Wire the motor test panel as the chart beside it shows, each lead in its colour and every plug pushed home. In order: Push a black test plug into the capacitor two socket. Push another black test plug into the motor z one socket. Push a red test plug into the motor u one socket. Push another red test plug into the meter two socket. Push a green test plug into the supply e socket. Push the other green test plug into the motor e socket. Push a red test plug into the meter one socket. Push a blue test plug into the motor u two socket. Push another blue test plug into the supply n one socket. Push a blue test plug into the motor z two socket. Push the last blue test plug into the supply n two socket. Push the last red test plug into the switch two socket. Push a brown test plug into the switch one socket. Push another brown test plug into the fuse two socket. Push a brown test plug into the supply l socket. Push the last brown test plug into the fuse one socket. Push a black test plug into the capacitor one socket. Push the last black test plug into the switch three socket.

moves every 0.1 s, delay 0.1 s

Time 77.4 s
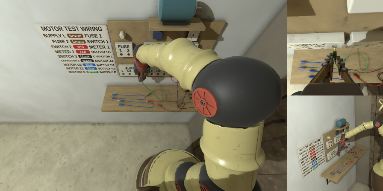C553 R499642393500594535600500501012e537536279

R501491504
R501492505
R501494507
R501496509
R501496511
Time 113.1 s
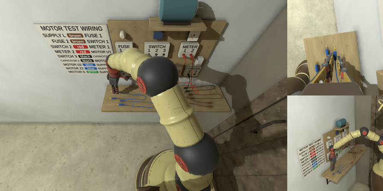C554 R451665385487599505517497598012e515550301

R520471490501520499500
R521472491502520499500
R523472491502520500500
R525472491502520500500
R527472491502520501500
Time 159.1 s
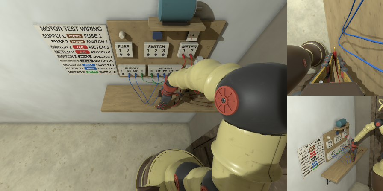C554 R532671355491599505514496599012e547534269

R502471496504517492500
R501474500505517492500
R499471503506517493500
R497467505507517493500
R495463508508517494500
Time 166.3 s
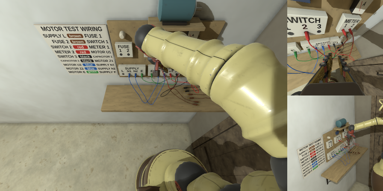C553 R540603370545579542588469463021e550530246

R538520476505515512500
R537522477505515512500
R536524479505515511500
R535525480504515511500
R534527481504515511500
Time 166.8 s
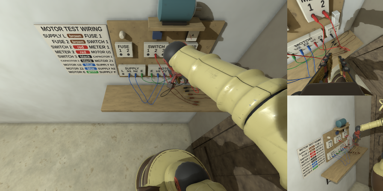C553 R558616359538584538579492439021e552533233

R534528482504515511500
R534529483504515511500
R533530484503516511500
R532530485503516511500
R530530487503516510500
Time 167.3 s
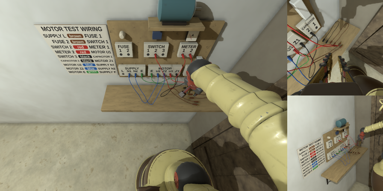C553 R575632351530589534559511420021e547534230

R529529489503516510500
R526528491502516510500
R525526493502516509500
R523526496502516509500
R521525498502516509500
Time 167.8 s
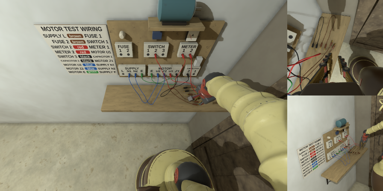C553 R588647348522593530531523408021e545534238

R518524500501517509500
R515522503501517509500
R512520506501517509500
R510519508501517509500
R507518513501517509500
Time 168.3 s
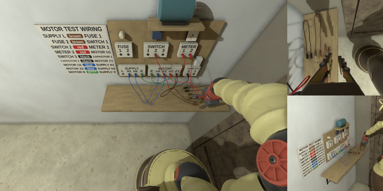C553 R596659350515595526498527404021e550535253

R505519517500516509500
R501521522500515508500
R498522525500513507500
R496518521500509504500
R496511514501505502500
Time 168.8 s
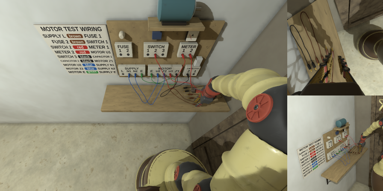C553 R596671361508597522471523407021e557538270

R497504506
hold
hold
R500499499500500500500
hold
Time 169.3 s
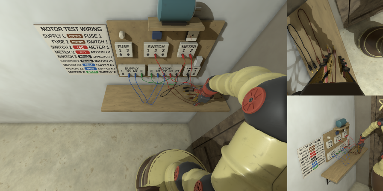C553 R595672363508597523469524408021e558539272

hold
R500498499
hold
hold
R499498499
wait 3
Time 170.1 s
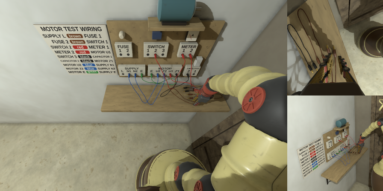C553 R595672363508597523469524408021e558539272

R501504500
R501509502500499500500
R502513503
R502513503
R502512502
R501509501
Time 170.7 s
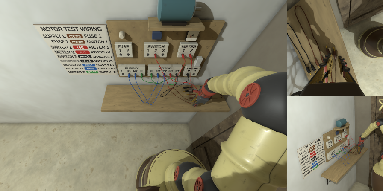C553 R596678364507597522470524408021e560541277

R500506501
R500504500
R500504500501500500479
hold
hold
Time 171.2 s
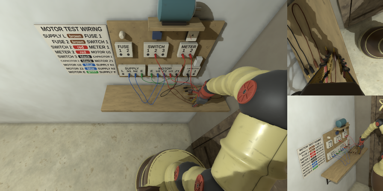C553 R596680365507597523470524408021e561541279

R500504500500500500500
hold
hold
hold
hold
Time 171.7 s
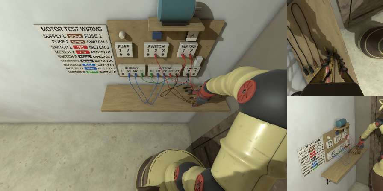C553 R596680365507597522470524408012e561542279

hold
hold
R501495492501498499500
R501486483501496498500
R501474472500492497500
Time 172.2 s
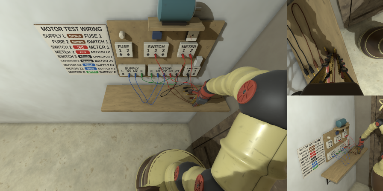C554 R596679363508597523472525407012e559540274

R501466466500488495500
R497466471500484493500
R491469479499483491500
R483472487498482491500
R478471492498482491500
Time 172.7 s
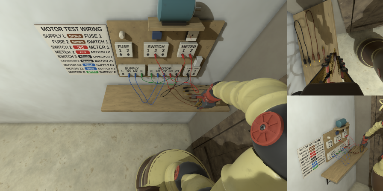C553 R594664350513596527498527404012e550535254

R472470494498482491500
R468469496498482491500
R465469498498482492500
R463468501498482492500
R460468502498483492500
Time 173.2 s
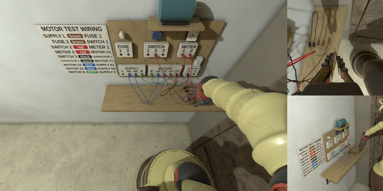C553 R579649349520593529532522408012e546534237

R458468503497483491500
R457468504497483491500
R456468506497482491500
R456468507497482492500
R457469508496483491500
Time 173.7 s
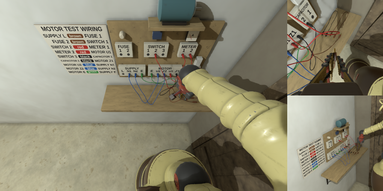C553 R557633351527591533561510422012e552534232

R458470510496483491500
R459470511496483491500
R461472513496483491500
R462472515496484490500
R465474517496484490500
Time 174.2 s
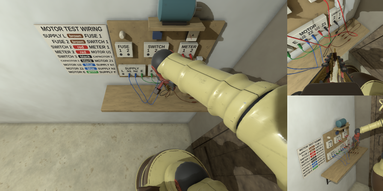C553 R536619356533588535582492443012e553531241

R466475519495484490500
R469477521495484490500
R471479523495484489500
R474481526496484489500
R477483529495484489500
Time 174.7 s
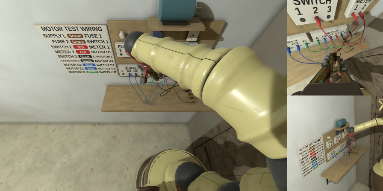C553 R519607367539584537591471469012e545530255

R480485532495485490500
R483488535495485490500
R487494535496487491500
R491498532497490492500
R496501523499493495500
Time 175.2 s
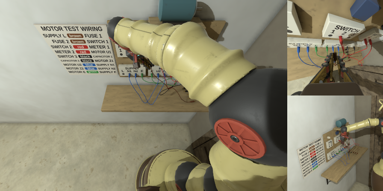C553 R510602384544581539588454496012e535532271

R499501514500496498500
hold
R502498500
hold
hold
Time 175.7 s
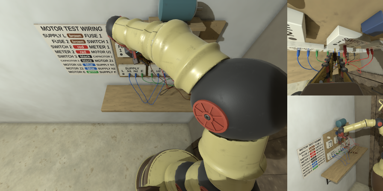C553 R509603390545579541587451500012e534533273

hold
hold
R502498499
hold
hold
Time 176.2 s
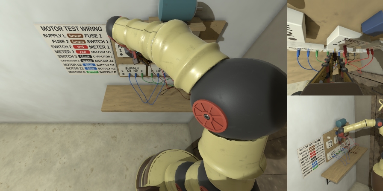C553 R509603390545579541587451500012e534533274

hold
R502499504499499499500
R503498509
R503499509
R502499505500499500500
R501497502
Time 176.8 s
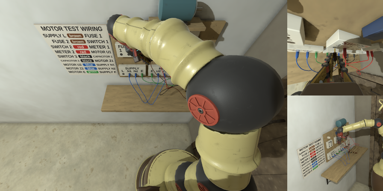C554 R509604393545580540586450502012e533533276

R501496502
R500495503
R499495501
R499494500
R498493500
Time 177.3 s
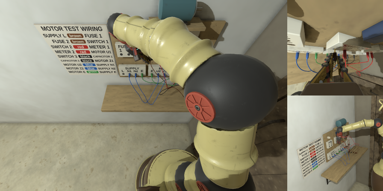C553 R509603394545580540586450502012e532534278

R497492500
R497491501
R497491502
R498492503
R499494504
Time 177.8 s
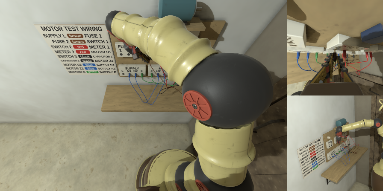C553 R508601395546580539586450502012e531534279

R500496505
R501497506
R501497509
R501498510
R501498510
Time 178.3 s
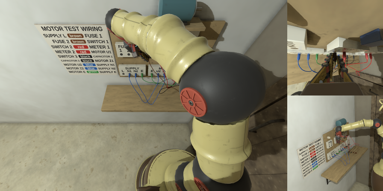C553 R508600398545580539586450502012e530535282

R501498507
hold
R501499504
R501499501
hold
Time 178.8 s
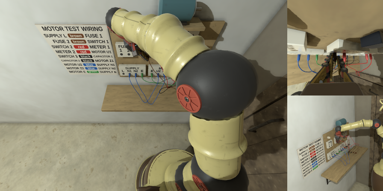C553 R508600398546580539586450502012e530535282

hold
R501499501501499500514
R501499501501500500509
hold
hold
R502499500501499501500
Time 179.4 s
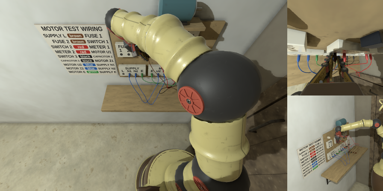C553 R507600398546580540586450502017e530534281

hold
R501498499
R499494494501500500500
R496489487502502501500
R498489472504505505500
